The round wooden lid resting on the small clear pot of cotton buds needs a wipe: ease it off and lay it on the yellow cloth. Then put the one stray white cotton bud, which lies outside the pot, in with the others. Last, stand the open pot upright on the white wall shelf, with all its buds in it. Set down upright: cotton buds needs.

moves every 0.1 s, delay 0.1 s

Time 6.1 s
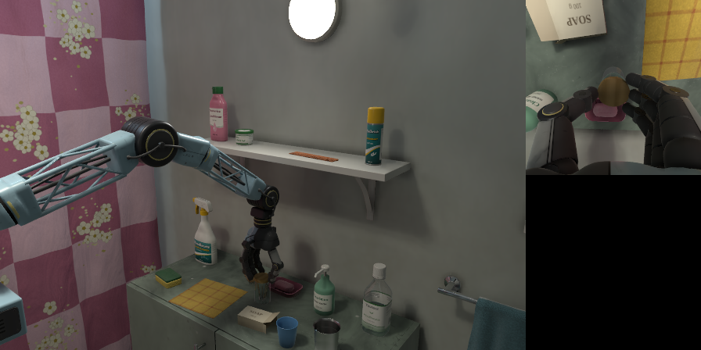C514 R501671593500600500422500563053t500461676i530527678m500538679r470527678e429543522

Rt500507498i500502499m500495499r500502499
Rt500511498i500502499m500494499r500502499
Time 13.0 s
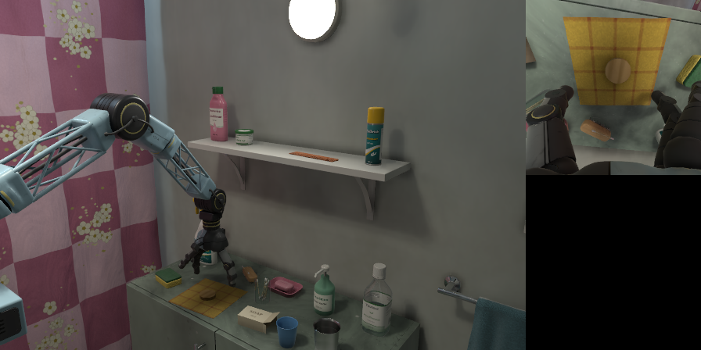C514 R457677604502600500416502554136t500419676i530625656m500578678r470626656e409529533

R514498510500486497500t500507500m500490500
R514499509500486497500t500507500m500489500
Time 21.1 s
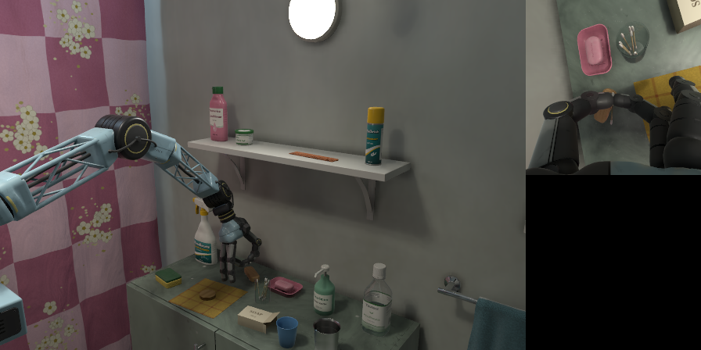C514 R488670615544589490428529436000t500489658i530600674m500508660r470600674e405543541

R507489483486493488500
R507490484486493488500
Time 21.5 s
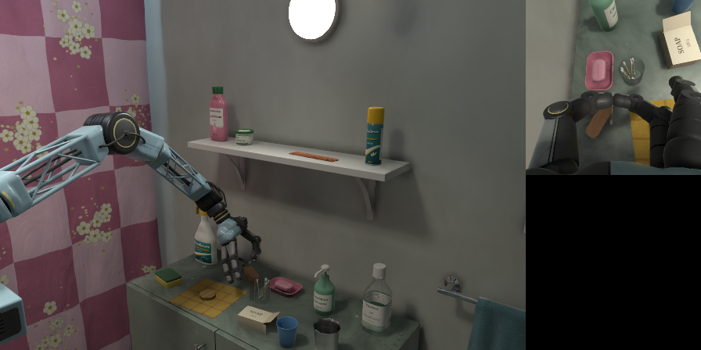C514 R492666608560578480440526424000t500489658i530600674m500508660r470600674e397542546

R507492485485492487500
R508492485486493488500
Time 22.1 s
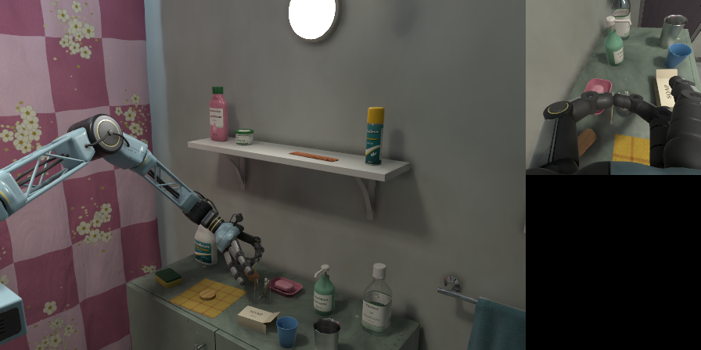C514 R498660598582551472461513409000t500489658i530600674m500508660r470600674e380549555

R509494487487493489500
R508496489489494490500
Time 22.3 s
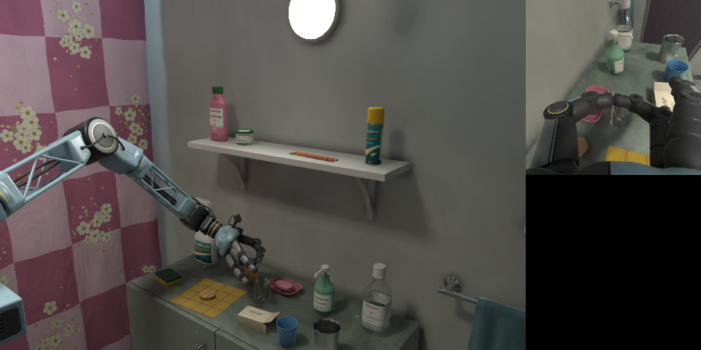C514 R499659596586544472465509407000t500489658i530600674m500508660r470600674e378550556

R505497492492495492500
R503499494494497494500
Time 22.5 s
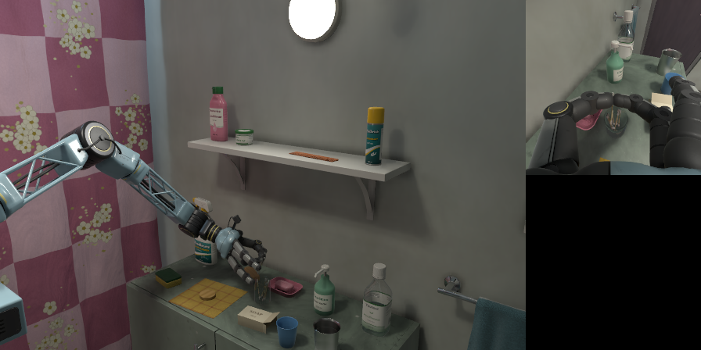C514 R501658594590536473470504405000t500489658i530600674m500508660r470600674e375553558

R502498497
hold
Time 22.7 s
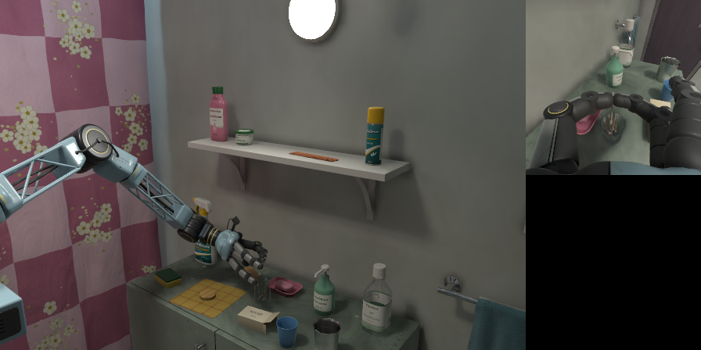C514 R502657593592530474473500404000t500489658i530600674m500508660r470600674e372556559

hold
hold
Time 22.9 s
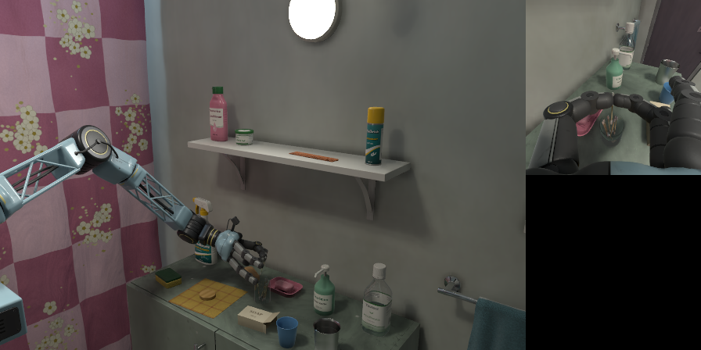C514 R502657592592529474473500404000t500489658i530600674m500508660r470600674e372556559

hold
hold
R499510499
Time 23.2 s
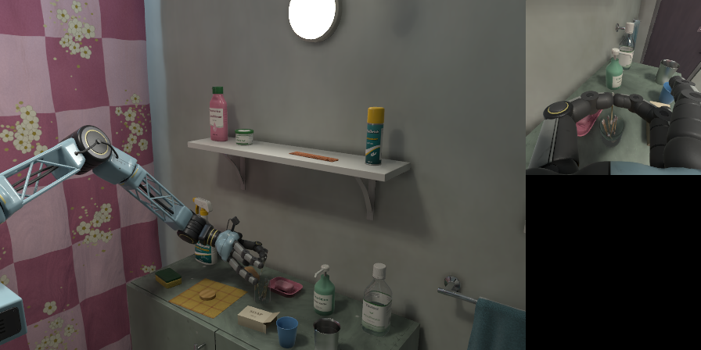C514 R502657592592529474473500404000t500489658i530600674m500508660r470600674e372556559

R497520499
R497529499
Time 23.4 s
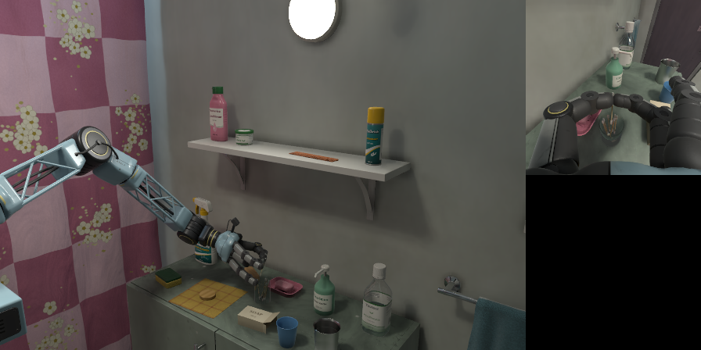C514 R501659592592529474473500404000t500489658i530600674m500508660r470600674e372557559

R499529501
R500527499
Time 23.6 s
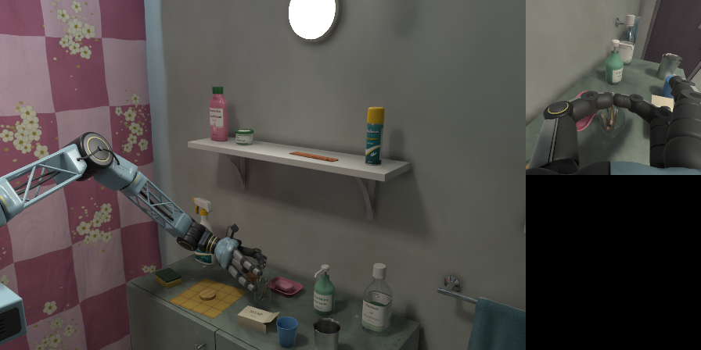C514 R501665592592529474473500404000t500489658i530600674m500508660r470600674e372561560

R501521500
R500512500
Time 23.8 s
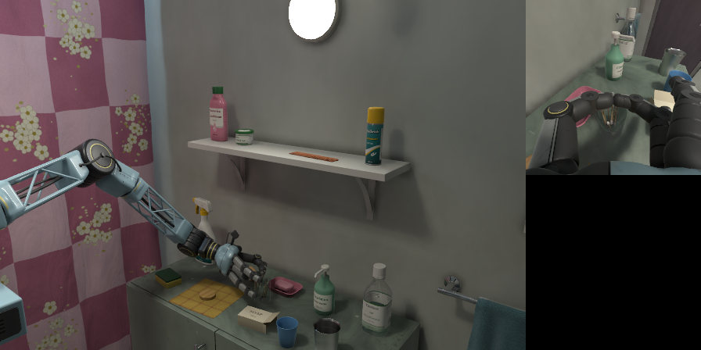C514 R501671592592529474472500404000t500489658i530600674m500508660r470600674e373566560

hold
hold
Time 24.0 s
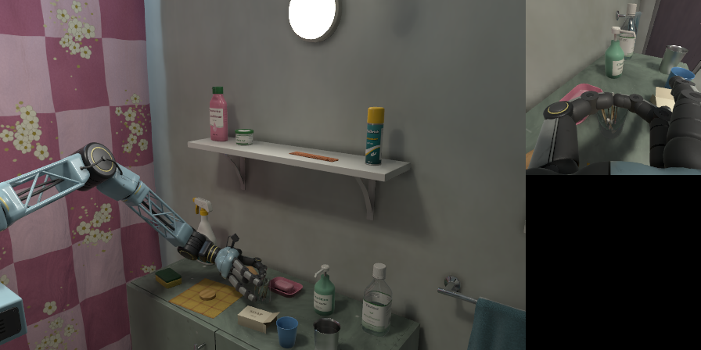C514 R501673592592529474472500404000t500489658i530600674m500508660r470600674e374569560

hold
Rt500501499m500498498
Rt500499500m500499500
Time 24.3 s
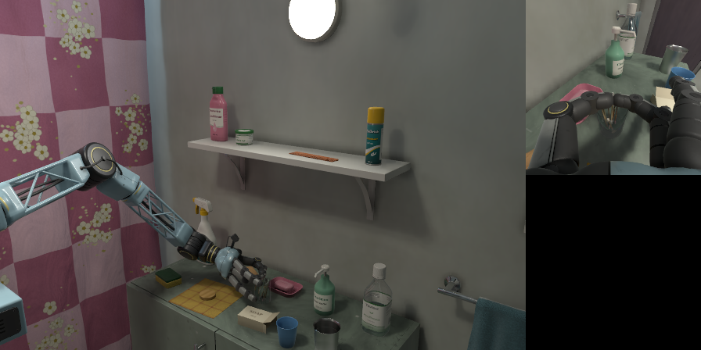C514 R501673592592529474473500404000t500489658i530600674m500508660r470600674e374569560

Rm500501500
Rt500499500
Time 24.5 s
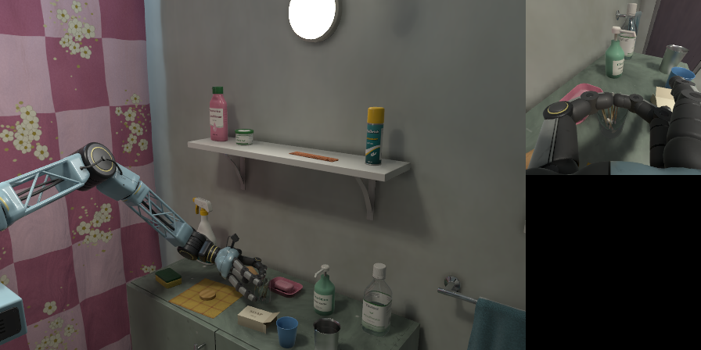C514 R501672592592529474473500404000t500488658i530600674m500508660r470600674e374569560

Rt500497500i500508495m500504500r500508496
Rt500494500i500516490m500507500r500515491
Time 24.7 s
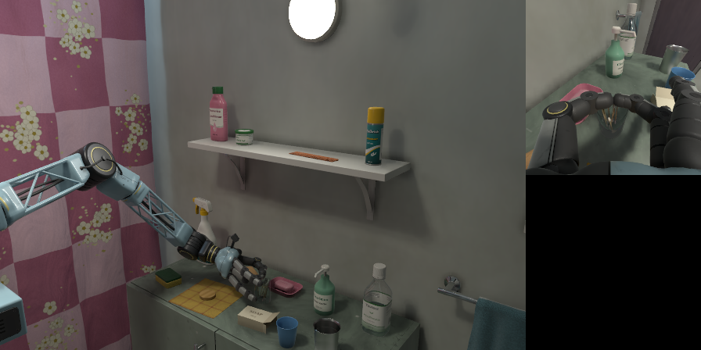C514 R501672592592529474473500404000t500487658i530600674m500509660r470600674e374569560

Rt500491500i500518488m500510500r500516490
Ri500515489r500515489
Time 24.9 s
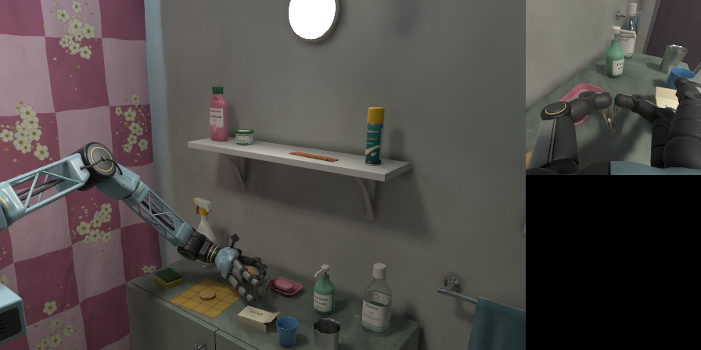C514 R501672592592529474473500404006t500484658i530611668m500513660r470610668e374569560

Ri500510492r500511492
Ri500506495r500507494
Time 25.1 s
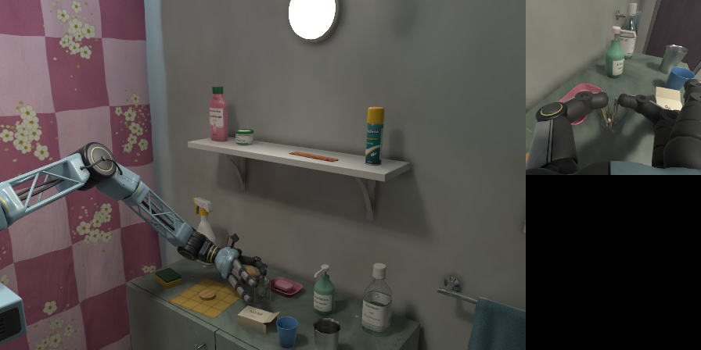C514 R501672592592529474473500404016t500480658i530619661m500519660r470619662e374569560

hold
Ri500502499r500502498
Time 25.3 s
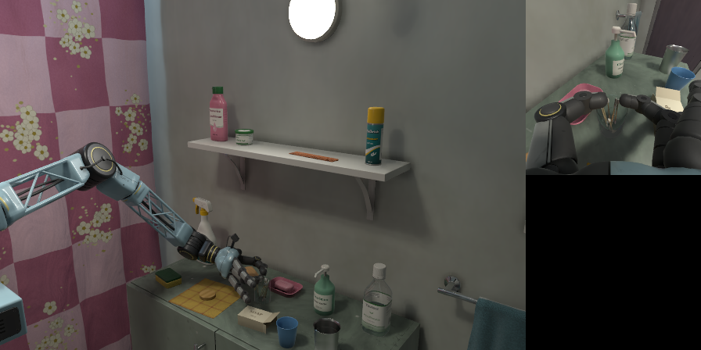C514 R501672592592529474473500404018t500478658i530623658m500520660r470622660e374569560

R498497500r500504496
R495492501
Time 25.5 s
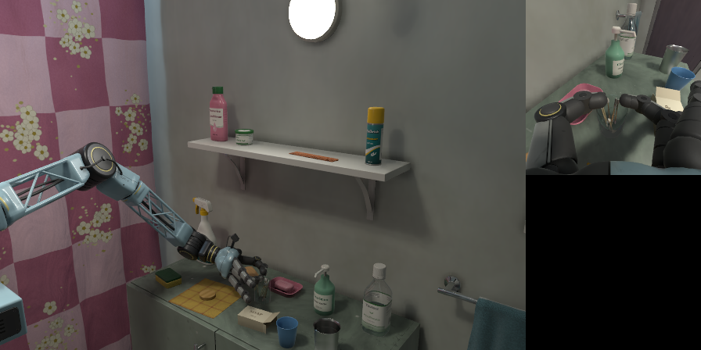C514 R501672592592529474473500404018t500478658i530625657m500520660r470622660e374569560

R493488502
R493487502
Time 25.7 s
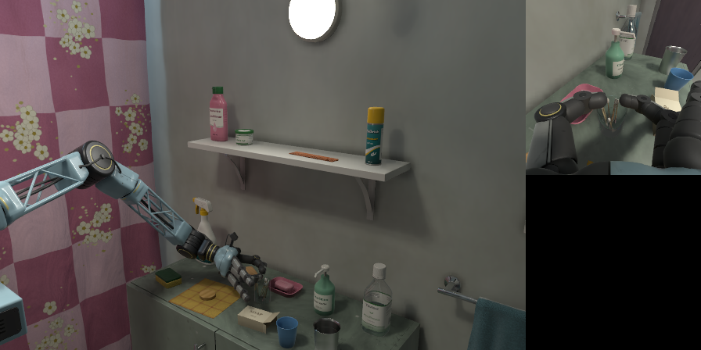C514 R500671593592529474473500404018t500478658i530625657m500520660r470622660e373567560

R496491501
R498495500
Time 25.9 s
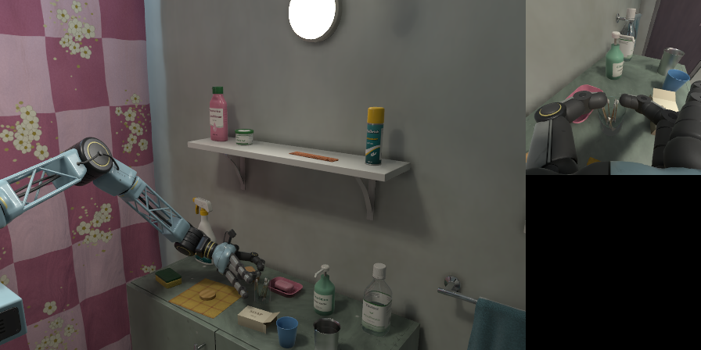C514 R498668593592529474473500404018t500478658i530625657m500520660r470622660e372565561

hold
hold
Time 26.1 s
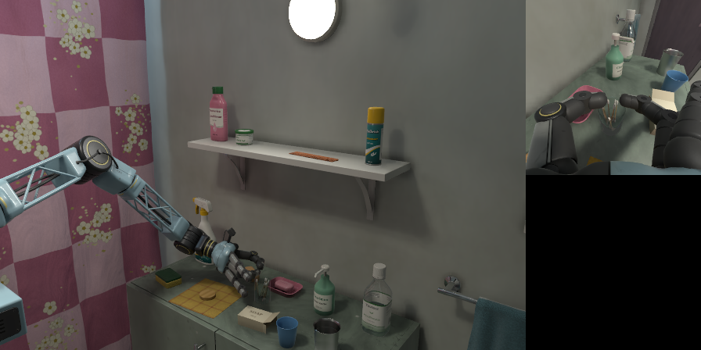C514 R498668593592529474473500404018t500478658i530625657m500520660r470622660e371564560

hold
Rt500498503i500499501m500503503r500503498
Rt500483514i500491507m500517513r500495503
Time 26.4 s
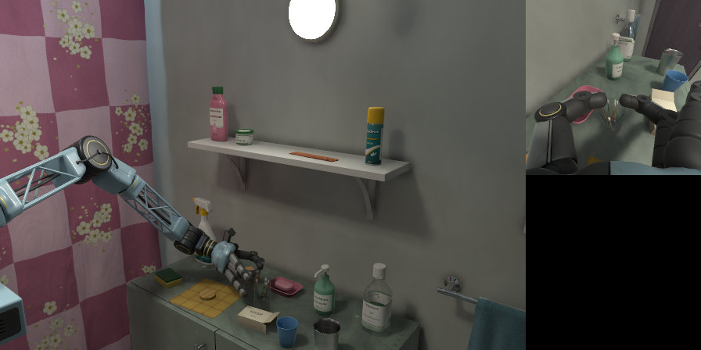C514 R498668593592529474473500404019t500478658i530624657m500520661r470622659e371564560

Rt500459522i500481514m500543521r500483512
Rt500442516i500472517m500557515r500474516
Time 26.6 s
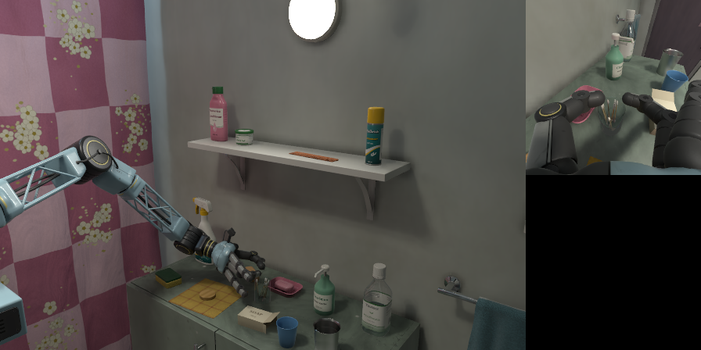C514 R498668593592529474473500404037t500470667i530619661m500530669r470619661e371564560

Rt500449506i500475514m500551504r500474515
Rt500465497
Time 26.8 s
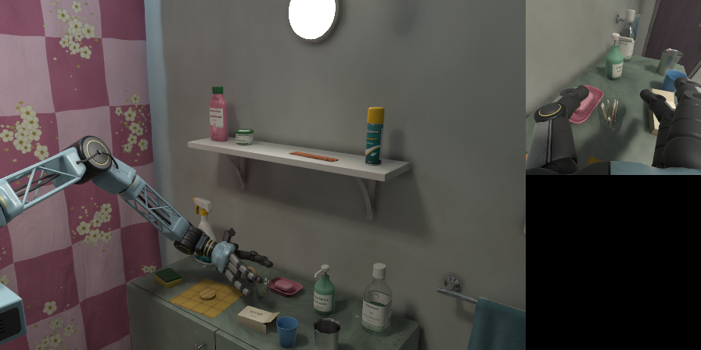C514 R498668593592529474473500404112t500434680i530602673m500569682r470603672e371564560

Rt500482496m500514497r500492504
Ri500497501
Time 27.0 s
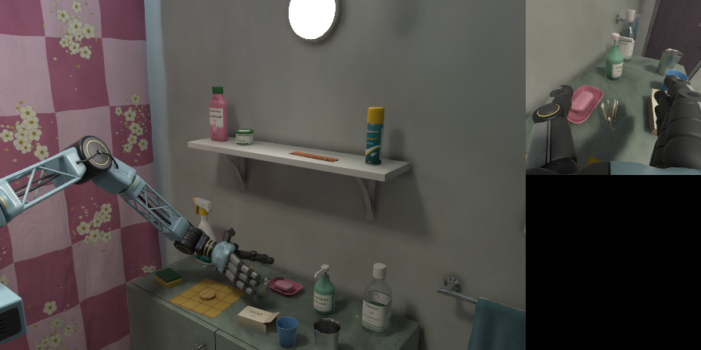C514 R498668593592529474473500404152t500413678i530593677m500587679r470592678e371564560

Rm500502499
R500500500t500502499i500496500m500497500r500496500
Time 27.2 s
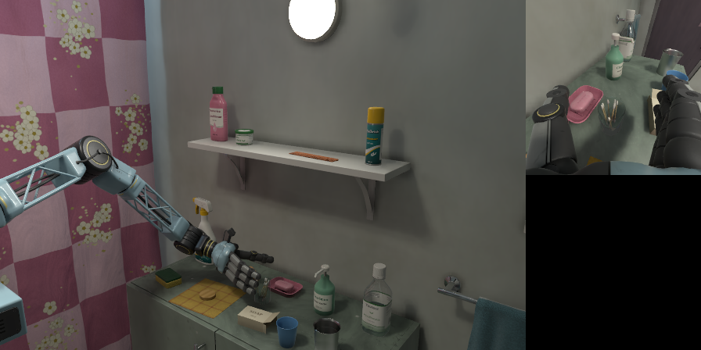C514 R498668593592529474473500404152t500409677i530591678m500590678r470591678e371564560

R500502500t500506499i500493500m500493500r500492500
R500504500t500509500i500491500m500490500r500490500
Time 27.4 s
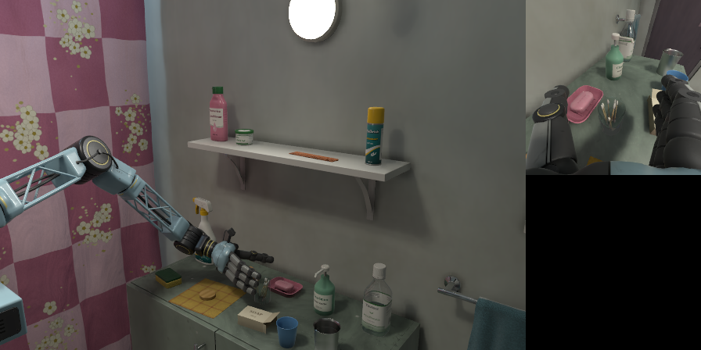C514 R498668593592529474473500404152t500410677i530588678m500588678r470588679e371564560

R500505500t500510500i500490500m500490500r500490500
R500506500t500509500i500490500m500490500r500490500
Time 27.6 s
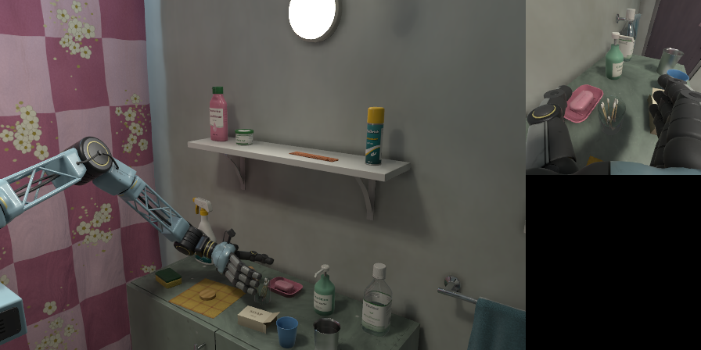C514 R498669593592529474473500404142t500416676i530582678m500581679r470581679e371564561

R499508500t500508499i500490499m500490499r500490499
R499511500t500506499i500489499m500490499r500490499
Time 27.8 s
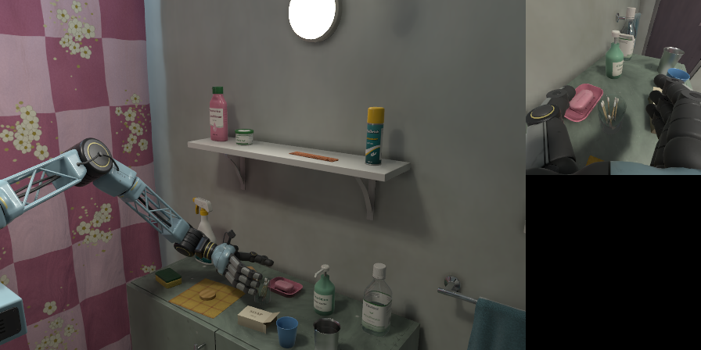C514 R498670593592529474473500404130t500422677i530575678m500575679r470575679e371565561

R499512500t500506500i500489500m500490500r500490500
R499514500t500507500i500489500m500490500r500490500
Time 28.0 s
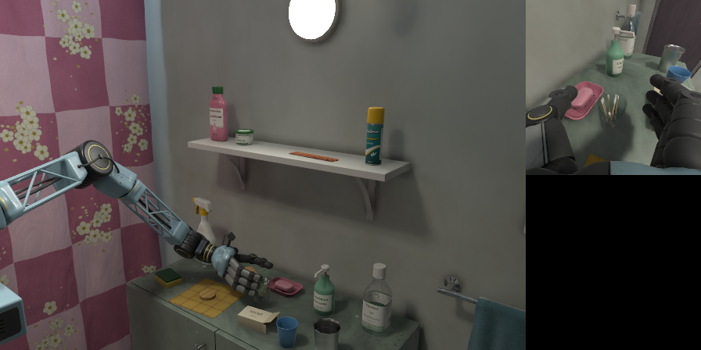C514 R498672593592529474473500404120t500425676i530568678m500568678r470568678e372567561

R499517500t500508499i500489500m500489500r500489500
R499518500t500509500i500489500m500488500r500489500
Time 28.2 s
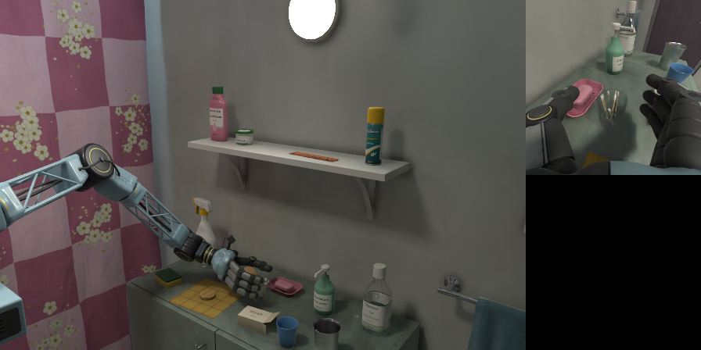C514 R498675593592529474473500404110t500429676i530561678m500562678r470562678e372569561

R499516500t500509500i500489500m500488500r500489500
R499514500t500509500i500494500m500495500r500495500
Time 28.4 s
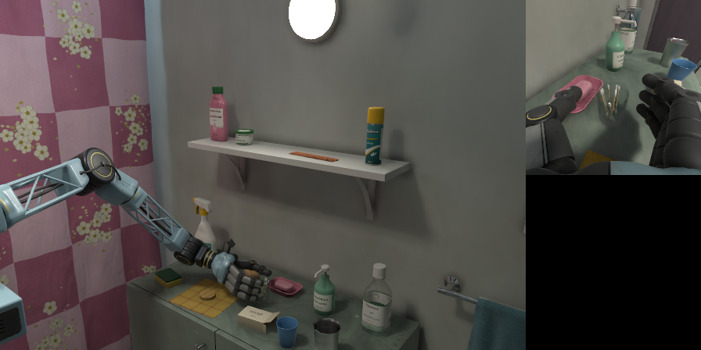C514 R497679593592529474472500404098t500434676i530555678m500555678r470555678e372573561

R499511501t500510500i500495500m500495500r500495500
R499508501t500510500i500497500m500497500r500496500
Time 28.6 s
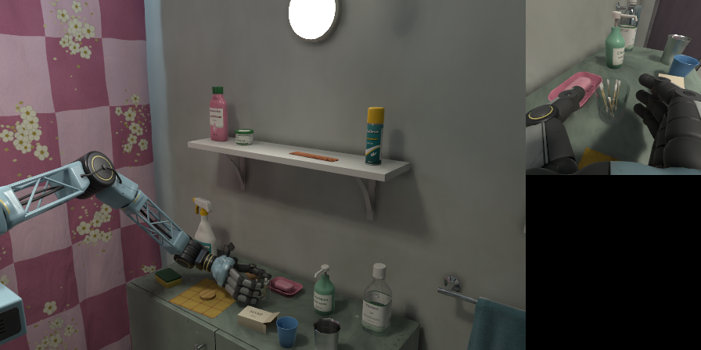C514 R497681593592529474473500404089t500439676i530551678m500551678r470551678e373575561

R499505500t500510500
Rt500501500i500498500m500498500
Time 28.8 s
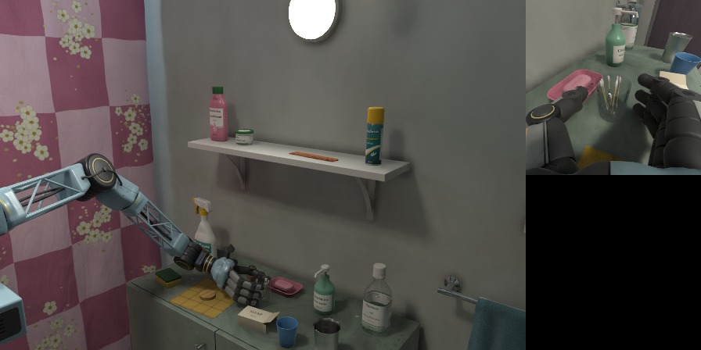C514 R497683593592529474473500404081t500444676i530549678m500549678r470549678e373577561

R500501500t500500499i500499500m500499500
Rt500502500
Rt500502500m500499500r500499500
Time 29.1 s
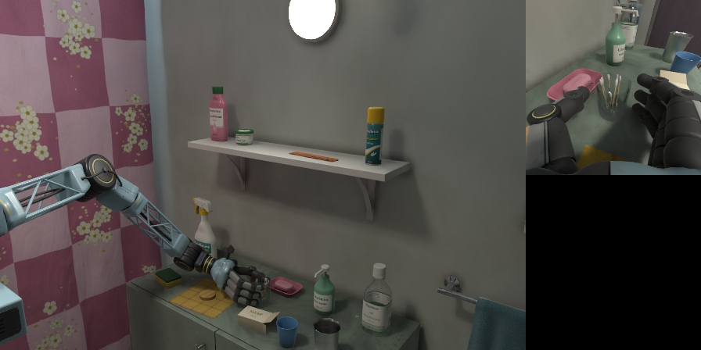C514 R497683593592529474473500404079t500446676i530548678m500548678r470548678e373577561

Rt500505500i500497500m500497500r500497500
Rt500502500i500498500m500498500r500498500
Rt500505500i500495500m500495500r500495500
Rt500508500i500493500m500493500r500493500
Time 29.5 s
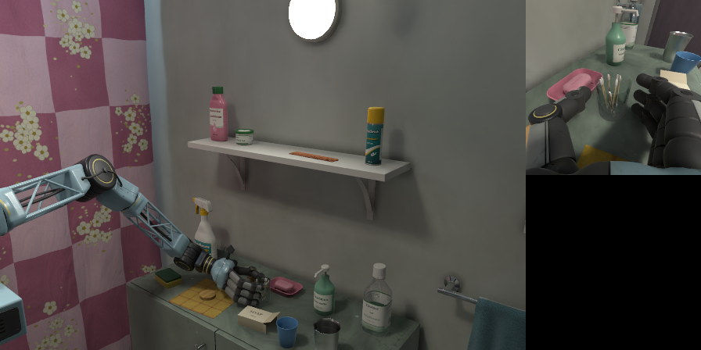C514 R497684593592529474473500404074t500449676i530546678m500546678r470546678e373578561

Rt500511500i500490500m500490500r500490500
Rt500512500i500489500m500489500r500489500
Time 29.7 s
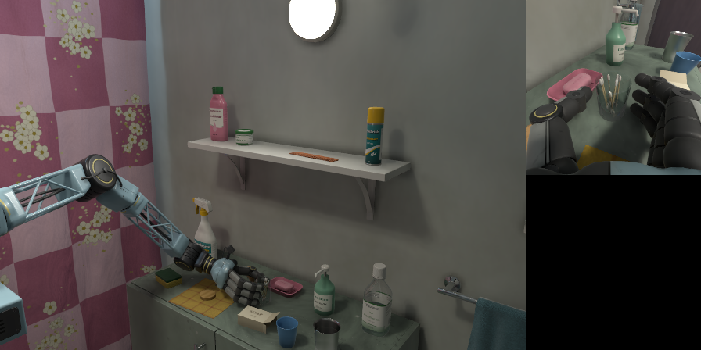C514 R497684593592529474473500404068t500452676i530543678m500543678r470543678e373578561

Rt500512500i500488500m500488500r500488500
Rt500512500i500488500m500493500r500488500
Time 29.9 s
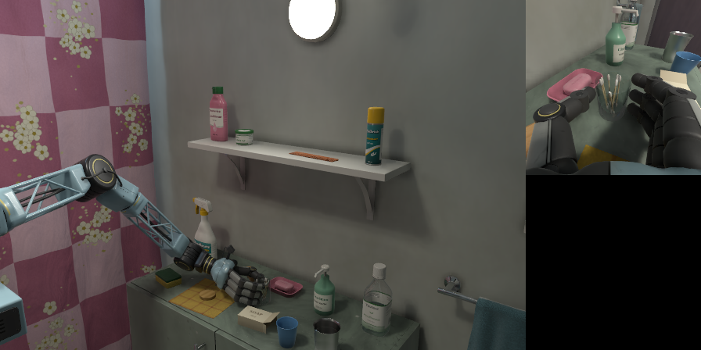C514 R497684593592529474473500404055t500459676i530537678m500537678r470537678e373577561

Rt500502499i500501500m500499499r500500499
Rt500505498i500501499m500498499r500500499
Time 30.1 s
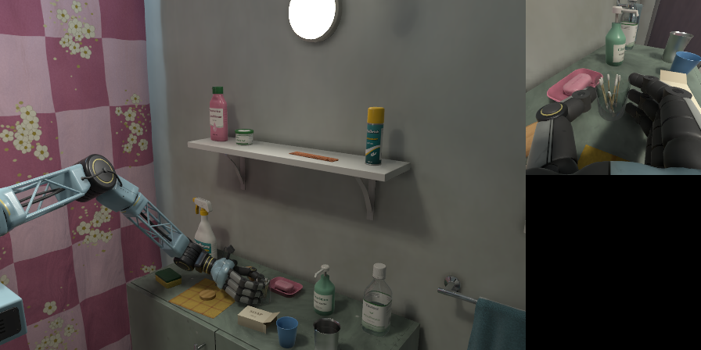C514 R497683593592529474473500404052t500460677i530533679m500534679r470533679e373577561

Rt500509497i500499498m500497498r500498498
R500498499t500510498i500497499m500495499r500496499
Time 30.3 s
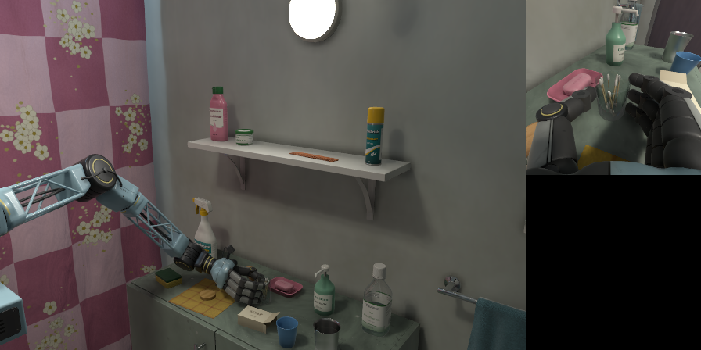C514 R497683593592529474473500404052t500460676i530534678m500536678r470534678e373577561

R499493498i500496499
R498486498r500495499
